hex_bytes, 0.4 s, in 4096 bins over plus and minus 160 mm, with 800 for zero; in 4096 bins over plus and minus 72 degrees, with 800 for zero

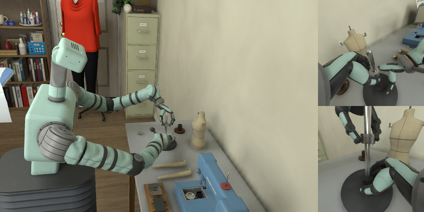R 82 832 1289, -26 70 67, 88 -12 46, 47, tips 13 9 104, 18 69 105, 4 69 105. L 82 729 1297, -5 85 -53, -100 -1 8, 27, tips 13 -19 104, 18 -59 105, 3 -59 105. Base. Camera 860, 2 43 90, 100 -6 0

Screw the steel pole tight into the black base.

8008008008008008006B88008008008008008008027FB80C81080F7FFA8A807404AA1800800800800800800800800800800800800
